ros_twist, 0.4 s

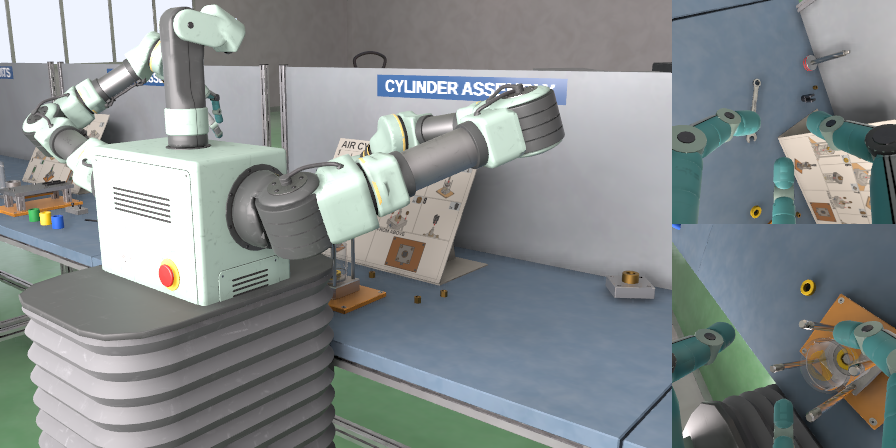R 385 45 180, 0 73 -68, 0 -68 -73, 86, tips 0 -51 147, 45 25 147, -45 25 147. L 443 480 309, 66 11 -75, 73 13 67, 42, tips 0 29 147, 26 -15 147, -25 -14 147. Base. Camera -643 -917 504, 71 66 -24, 67 -74 -2

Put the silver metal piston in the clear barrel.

right_twist: {linear: {x: 0.001, y: 0.000, z: 0.000}, angular: {x: 0.00, y: 0.00, z: 0.00}}
right_gripper: {position: 0.086}
right_thumb: {thumb_x: 0.000, thumb_y: 0.000, thumb_z: 0.000}
right_index: {index_x: 0.000, index_y: 0.000, index_z: 0.000}
right_middle: {middle_x: 0.000, middle_y: 0.000, middle_z: 0.000}
left_twist: {linear: {x: 0.001, y: 0.000, z: 0.000}, angular: {x: 0.00, y: 0.00, z: 0.00}}
left_gripper: {position: 0.042}
left_thumb: {thumb_x: 0.000, thumb_y: 0.000, thumb_z: 0.000}
left_index: {index_x: 0.000, index_y: 0.000, index_z: 0.000}
left_middle: {middle_x: 0.000, middle_y: 0.000, middle_z: 0.000}
cmd_vel: {linear: {x: 0.000, y: 0.000}, angular: {z: 0.000}}
